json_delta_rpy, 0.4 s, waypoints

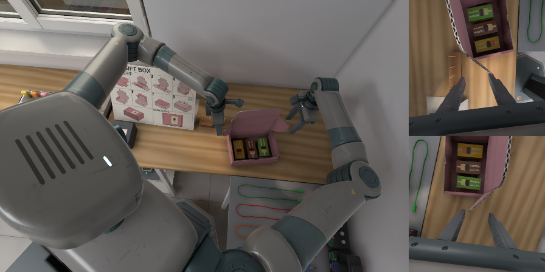R 720 -202 158, -7 8 -99, 81 59 -1, 60. L 533 53 158, 6 -9 -99, -81 -58 0, 60. Base. Camera 107 -161 1056, 35 24 -90, 57 -82 0

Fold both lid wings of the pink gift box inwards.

{"right": {"position": {"x": 33.1, "y": 7.2, "z": -2.9}, "rotation": {"roll": 11.1, "pitch": 7.2, "yaw": 0.8}}, "left": {"position": {"x": 17.2, "y": 28.3, "z": -2.8}, "rotation": {"roll": -10.9, "pitch": -7.7, "yaw": 0.8}}}
